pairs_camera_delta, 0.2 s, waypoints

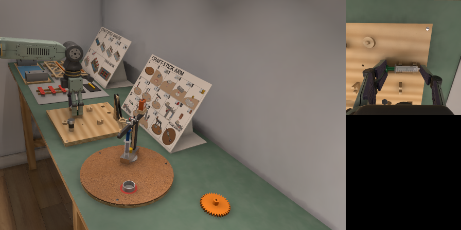R -426 -31 1158, -13 89 44, -58 -43 70, 79. Base. Camera 560, 13 -89 -44

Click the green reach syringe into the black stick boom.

position x=+0 y=-2 z=-1 rotation rx=+0.0 ry=+0.1 rz=+0.0 grip=-10 | base forward=+0 left=+0 turn_left=+0.0
